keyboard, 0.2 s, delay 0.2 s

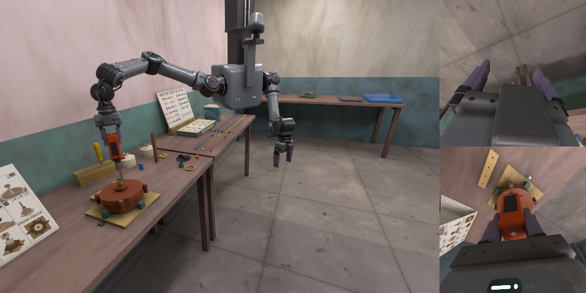R -470 305 823, 7 98 -17, 92 0 39, 46. L 328 507 990, 0 100 0, -81 0 -58, 94. Base. Camera 1374, -1 38 93, 100 3 0

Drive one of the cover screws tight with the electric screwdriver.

R> x10
